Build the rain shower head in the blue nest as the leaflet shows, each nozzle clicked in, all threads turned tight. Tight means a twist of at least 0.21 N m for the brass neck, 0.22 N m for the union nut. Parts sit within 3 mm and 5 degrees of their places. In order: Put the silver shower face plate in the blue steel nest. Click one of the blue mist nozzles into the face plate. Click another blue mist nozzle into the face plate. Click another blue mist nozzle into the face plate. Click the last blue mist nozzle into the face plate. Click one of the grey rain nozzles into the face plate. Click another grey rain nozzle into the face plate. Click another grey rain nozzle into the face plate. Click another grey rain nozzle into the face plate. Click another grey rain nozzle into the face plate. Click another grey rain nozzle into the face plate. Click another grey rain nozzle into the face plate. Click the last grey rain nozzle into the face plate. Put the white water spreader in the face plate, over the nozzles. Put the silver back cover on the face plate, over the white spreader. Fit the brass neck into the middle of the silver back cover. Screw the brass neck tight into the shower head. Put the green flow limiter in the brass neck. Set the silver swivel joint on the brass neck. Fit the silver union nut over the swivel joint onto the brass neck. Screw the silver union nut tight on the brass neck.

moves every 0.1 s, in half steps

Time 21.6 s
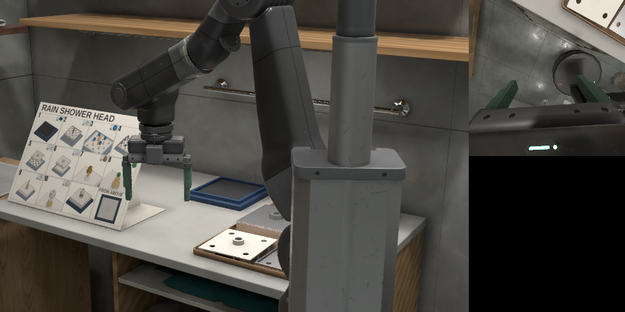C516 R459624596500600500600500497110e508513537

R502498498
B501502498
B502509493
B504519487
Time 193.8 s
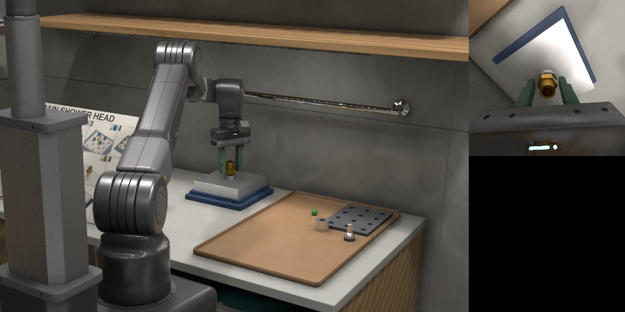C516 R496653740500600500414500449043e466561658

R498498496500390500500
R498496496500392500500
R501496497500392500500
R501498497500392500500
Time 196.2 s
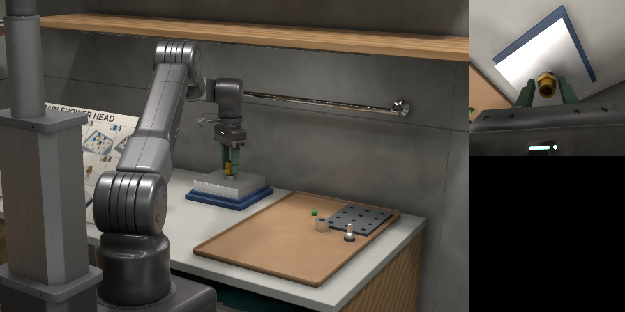C516 R496652739500600500450501586043e465561658

hold
R501498497500500500460
R501498497500500500460
R501498497500500500460
hold
R500498496500500500462
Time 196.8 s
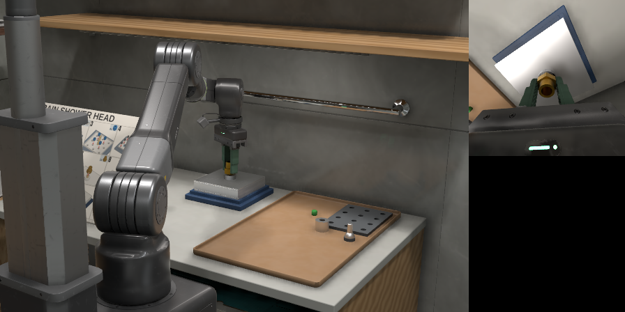C516 R496652740500600499448501585032e466562658

hold
R500498496500508500500
R501498497500546500500
R501500497502586499500
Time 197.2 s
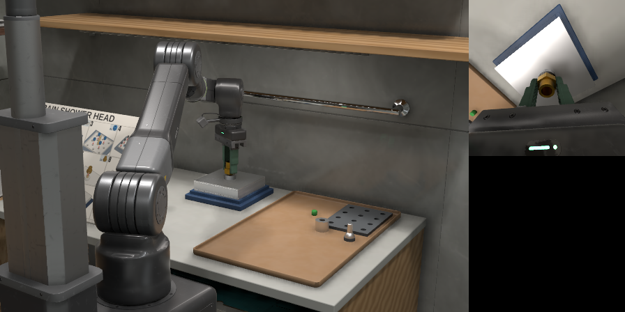C516 R496652739500600499461501592032e466562658

R501500497502604499500
R501500497500606500500
R499500498500608500500
R499500498500608500500
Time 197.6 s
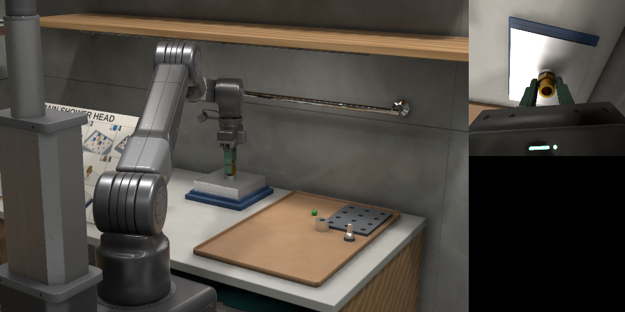C516 R496653739500600499527501596032e466562658

R499500498502608499500
R501500497502608499500
R501500497500608500500
R501500497500608500500
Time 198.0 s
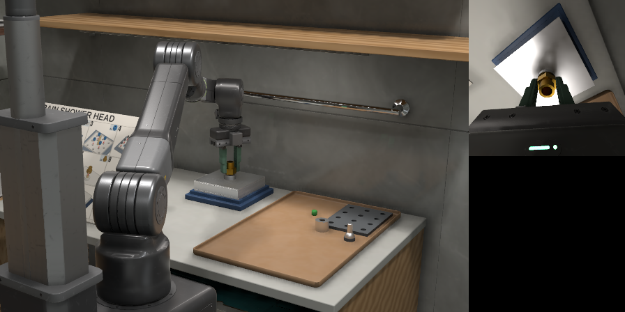C516 R496653739500600499593500538032e466562658

R501500497502608499500
R501500497502608499500
R501500497500610500500
R501500497500610500500
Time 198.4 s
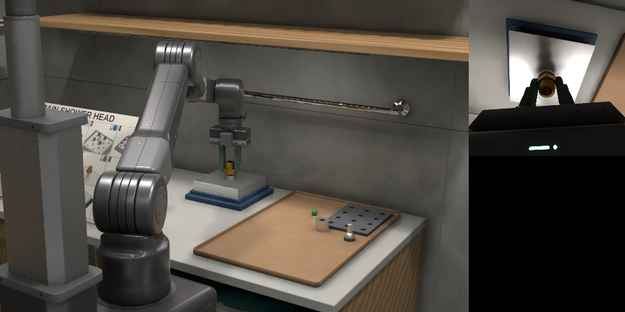C516 R496653739500600500591500459032e466562658

R501500497500608500500
R501500497500608500500
R501500497500608500500
R501500497500608500500
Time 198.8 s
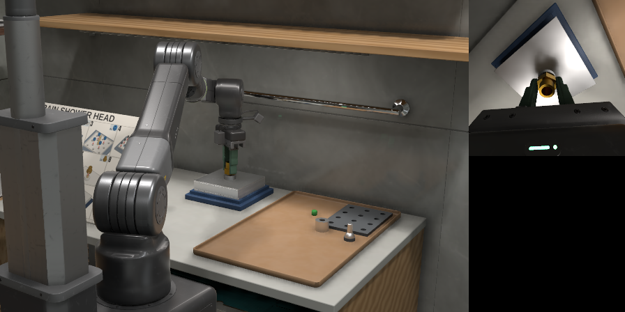C516 R496653739500600500534500406032e466562658

R501500497500608500500
R501500497500608500500
R501500497499608498500
R501500497499608498500
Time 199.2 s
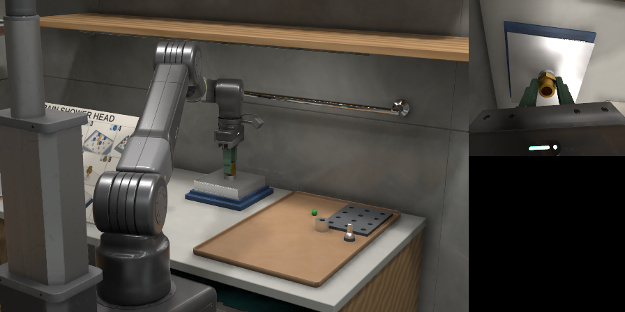C516 R496653739500600500456500410032e466562658

R501500497500608500500
R501500497502608499500
R501500497502608499500
R501500497500602500500
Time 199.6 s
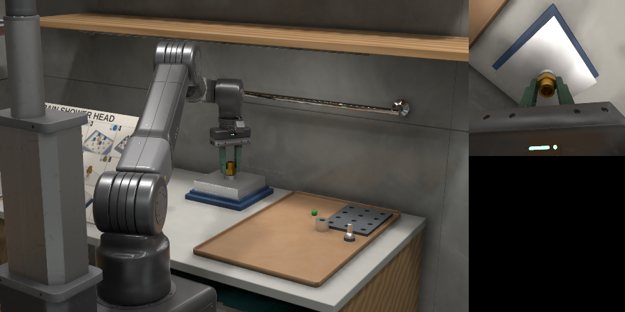C516 R496653740500600500405500470032e466562658

R501500497500564500500
R501500497500524500500
hold
hold
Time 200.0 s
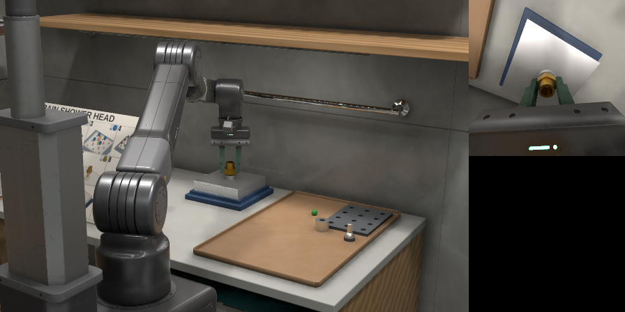C516 R496653740500600500400500499032e466562658

R501500497500498500511
hold
hold
hold
R500496496500492500500
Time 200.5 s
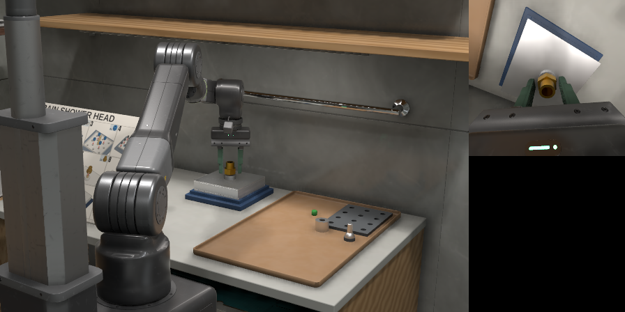C516 R496653740500600499400500498043e466562658

R500496496500456500500
R501498497500416500500
R499498498500396500500
R499498498500392500500
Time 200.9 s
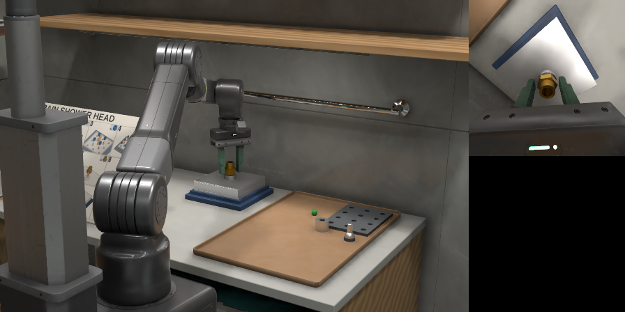C516 R496653739500600499414500449043e466562658

R501496497501392502500
R501496497501392502500
R501498497500392500500
R499498498500392500500
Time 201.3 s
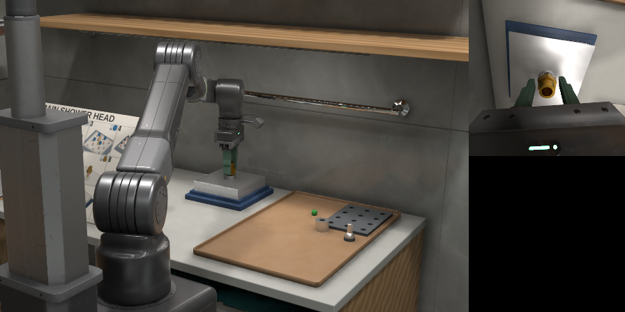C516 R496653739500600499478500403043e466562658

R501498497500392500500
R501496497500392500500
R500498496500392500500
R499498498500392500500
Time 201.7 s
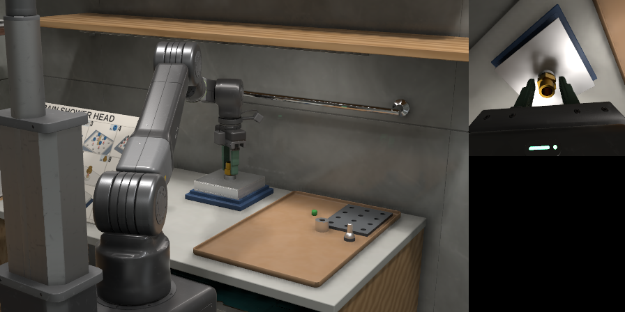C516 R496653739500600500546499411043e465562658

R501498497500392500500
R501498497500392500500
R501496497500392500500
R501496497500392500500
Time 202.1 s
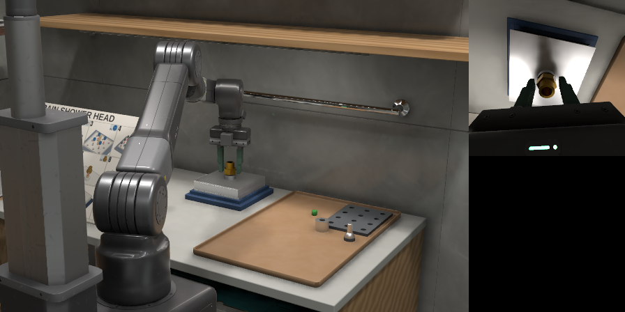C516 R496653739500600500596499472043e465561658

R501498497500392500500
R500498496500392500500
R498498496500392500500
R499498498500392500500
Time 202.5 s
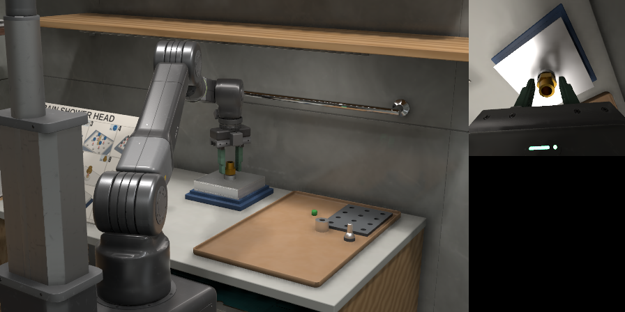C516 R496653739500600500581500558043e466561657

R501498497500392500500
R501498497500392500500
R501498497500392500500
R499498498500392500500
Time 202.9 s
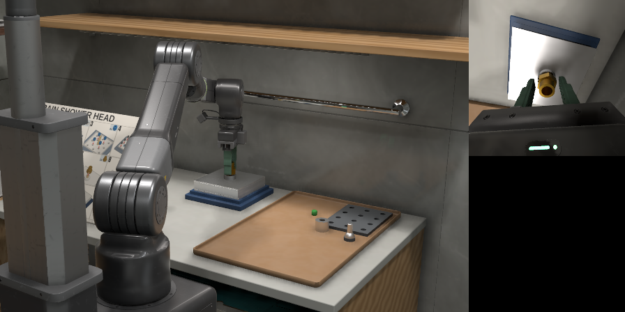C516 R496653739500600500514500599043e466561658

R501498497500392500500
R501498497500398500500
R501498497500436500500
hold
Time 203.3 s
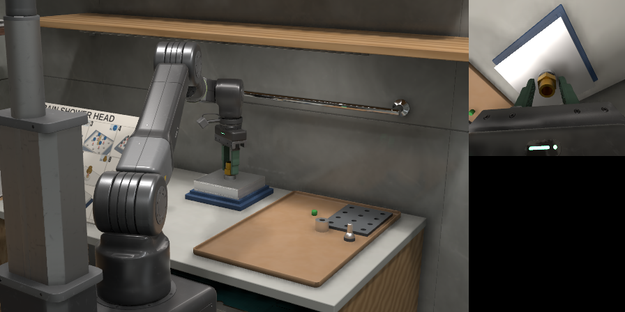C516 R496653739500600499450501586043e466562658

R499498498500496500500
R501498497500500500460
R501498497500500500460
R501498497502500499460
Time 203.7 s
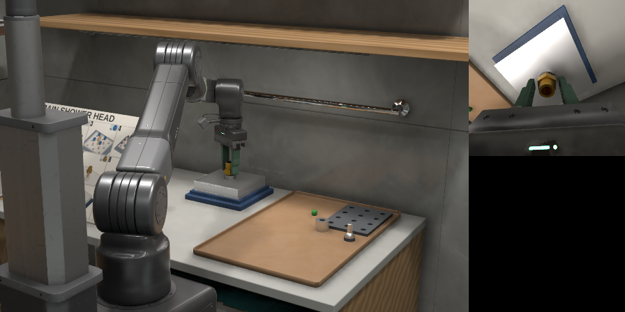C516 R496653739500600499448501585043e466562658

hold
R500498496500500500468
hold
R500498496500508500500
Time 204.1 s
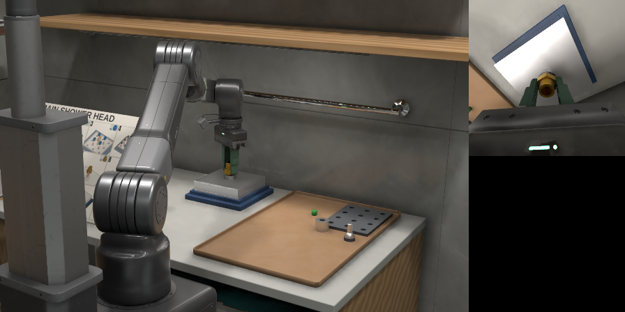C516 R496653740501600500448501586032e465561658

R498500496500546500500
R498500496500586500500
R499500498501604502500
R499500498500608500500
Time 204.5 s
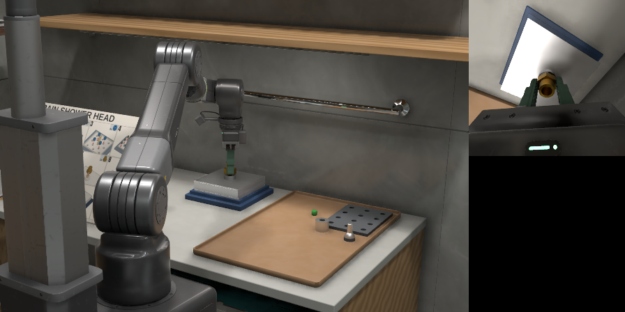C516 R496653739500600500508500600032e466562658

R499500498500608500500
R499500498502608499500
R499500498502608499500
R499500498500608500500
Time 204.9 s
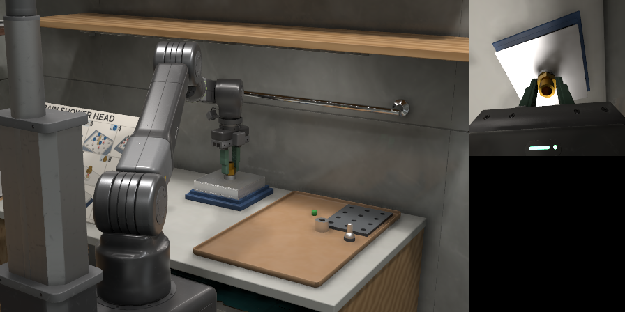C516 R496653739500600500570500571032e465562658

R499500498500608500500
R499500498502610499500
R499500498502610499500
R502500499502608499500
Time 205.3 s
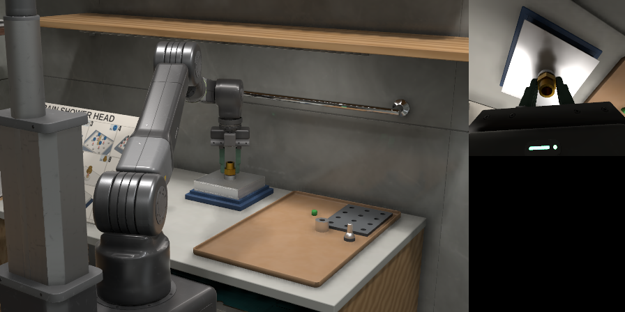C516 R496653739500600500600500498032e465562658

R502500499500608500500
R502500499500608500500
R502500499502608499500
R501500497502608499500
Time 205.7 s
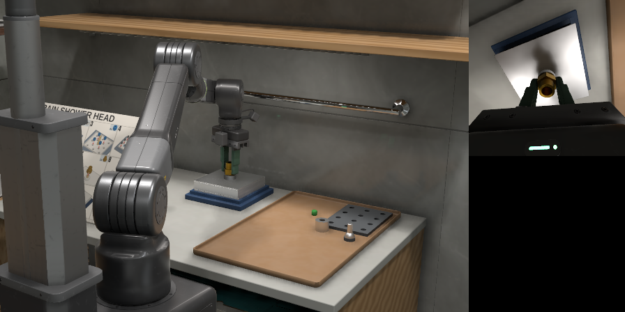C516 R496653739500600500560500420032e466562658

R501500497502608499500
R501500497500608500500
R501500497500608500500
R501500497500608500500
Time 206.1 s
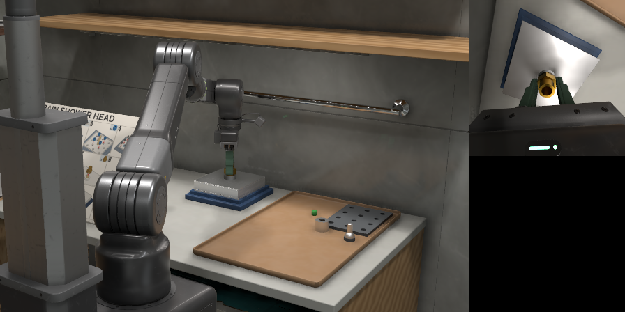C516 R496653739500600500494500400032e466562658

R501500497500608500500
R501500497500608500500
R501500497500608500500
R501500497500608500500
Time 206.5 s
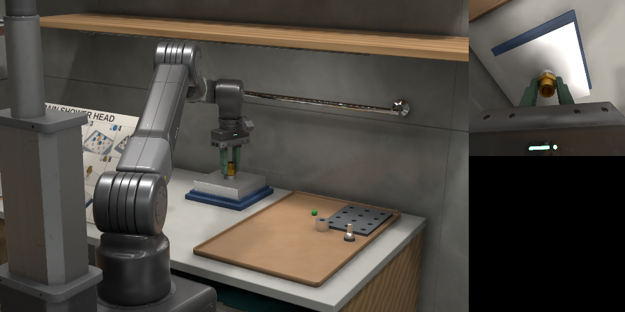C516 R496653740500600500424500435032e466562658

R501500497500610500500
R501500497500602500500
R501500497500564500500
hold
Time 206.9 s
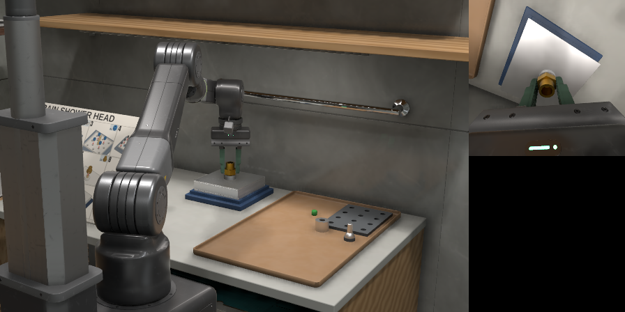C516 R496653740500600500400500498032e466562658

hold
hold
R500500496500500500511
hold
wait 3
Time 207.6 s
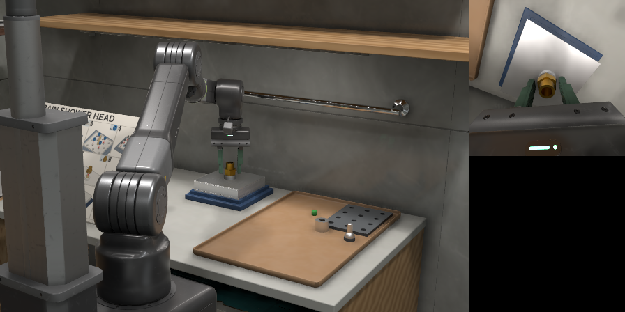C516 R496653739500600500400500498042e466562658

hold
R501496497500476500500
R501496497500436500500
R501498497500408500500
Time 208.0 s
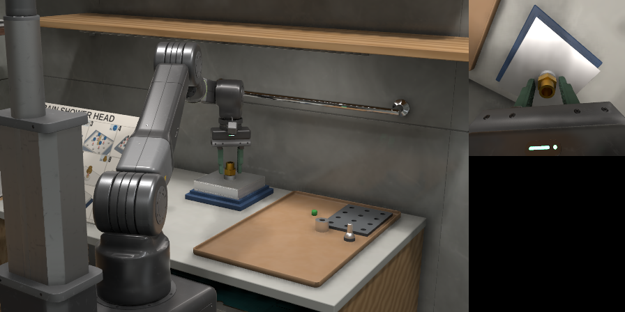C516 R496653739500600499403500477043e466562658

R499498498500400500500
R499498498500398500500
R501498497500398500500
R501498497500398500500
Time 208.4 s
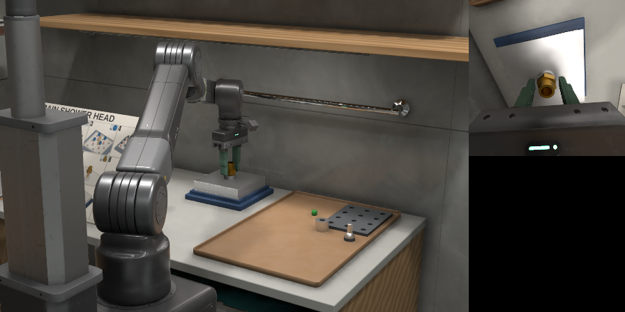C516 R496653739500600499445500416043e465562658

R501496497501398502500
R501496497501398502500
R501498497500398500500
R499498498500398500500
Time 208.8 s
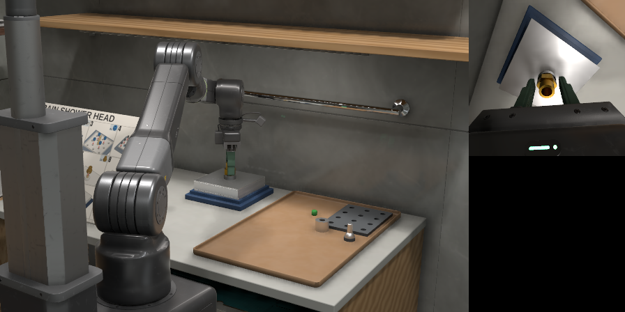C516 R496653739500600500518500402043e466562658

R499498498500398500500
R501498497500398500500
R501498497500398500500
R501498497500398500500
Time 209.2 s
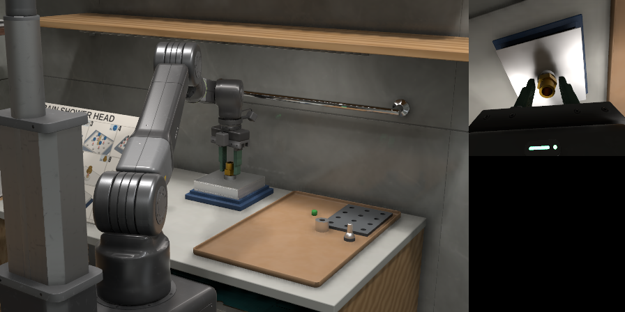C516 R496653740500600500581500441043e466562658

R501498497500398500500
R500498496500398500500
R500496496500398500500
R501496497500398500500
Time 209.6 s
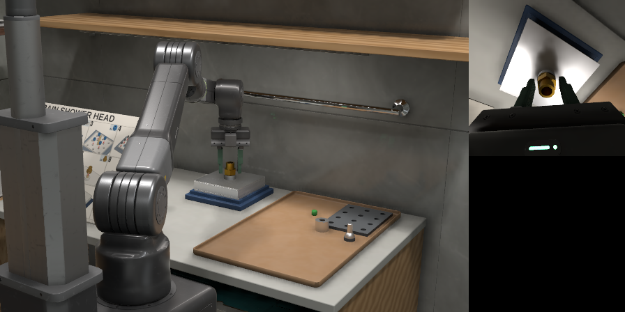C516 R496653739500600500599500513043e466562658

R501498497500398500500
R501500497500398500500
R499498498500398500500
R499498498500420500500
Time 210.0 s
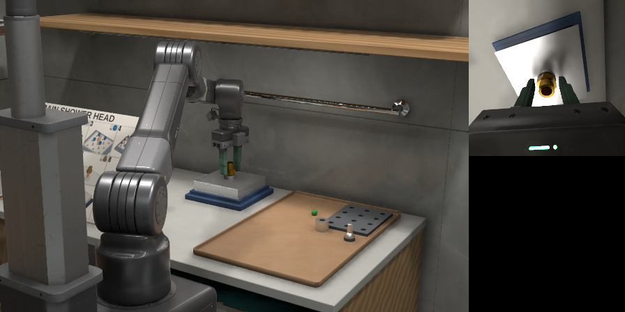C516 R496653739500600500563500578043e466562658

R499498498500460500500
R501498497
hold
R501498497500502500460
R501498497500502500460
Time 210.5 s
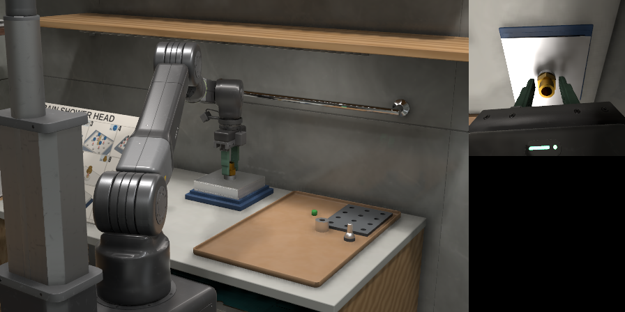C516 R496653739500600500548500588043e466562658

R501498497500500500460
R501498497500500500462
hold
hold
R501498497500522500500
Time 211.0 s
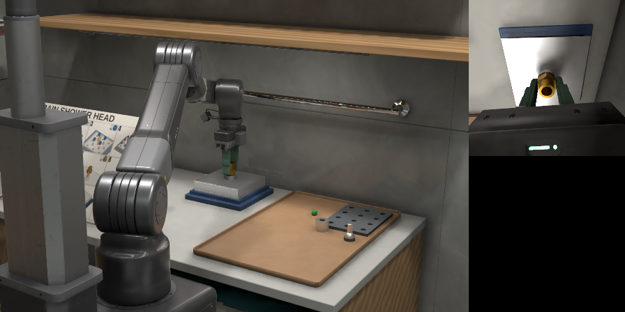C516 R496653739500600499548500588032e466562658

R501500497500562500500
R501500497502592499500
R501500497502602499500
R501500497500602500500
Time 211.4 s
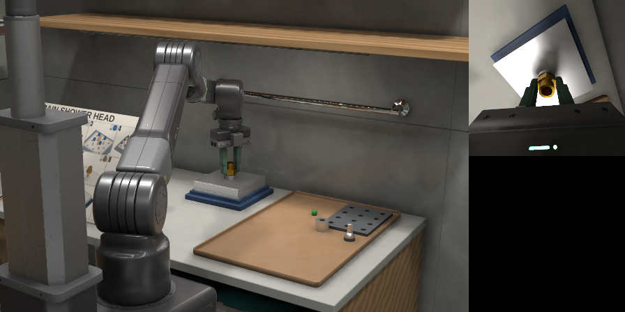C516 R496653739500600500584500554032e466562658

R501500497500602500500
R501500497500602500500
R501500497500602500500
R501500497500602500500
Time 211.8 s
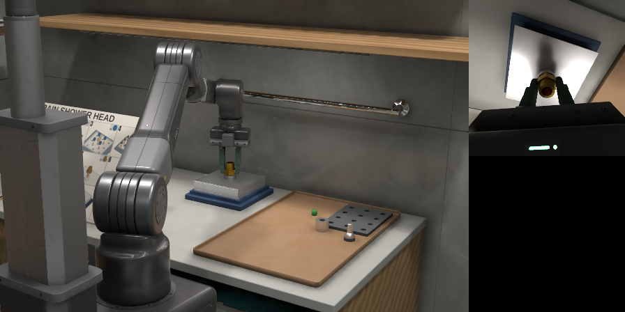C516 R496653739500600499598500482032e466562658

R501500497502602499500
R501500497502602499500
R501500497500602500500
R501500497500602500500
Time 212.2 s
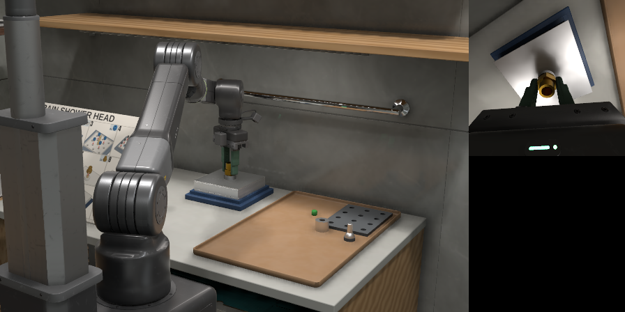C516 R496653739500600500551500414032e466562658

R501500497500604500500
R501500497500604500500
R501500497500602500500
R501500497500602500500
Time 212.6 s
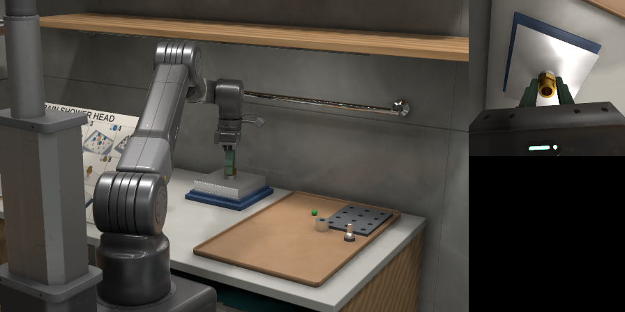C516 R496653740500600500477500403032e466562658

R501500497500602500500
R501500497500602500500
R501500497500602500500
R501500497500602500500
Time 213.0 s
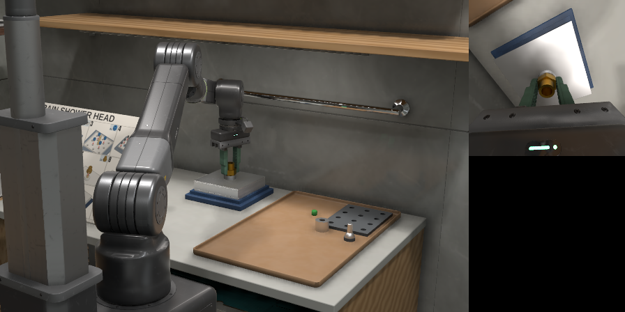C516 R496653740500600500422500438032e466562658

R501500497500602500500
R501500497500580500500
R501500497500540500500
hold
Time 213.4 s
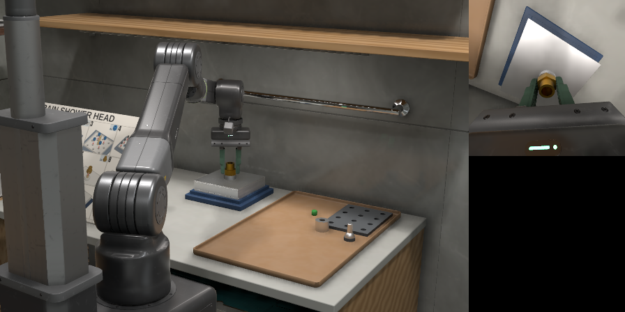C516 R496654740500600500400500498032e466562658

hold
R501500497500498500511
hold
hold
hold
